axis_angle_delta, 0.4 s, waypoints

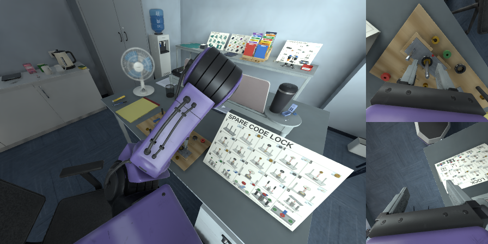R 462 -163 461, 0 0 -100, 0 100 0, 94. L 337 447 56, 0 0 -100, -72 69 0, 46. Base. Head 56 42. Camera 98 71 627, 41 62 -67, 83 -56 0

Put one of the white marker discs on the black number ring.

right position: -0.1 -0.2 0.0; rotation: 0.80 -0.60 0.06 0.1
left position: 1.1 5.1 6.0; rotation: -0.01 0.01 1.00 16.2; gripper: 4.6
base: 0.0 0.0 0.0
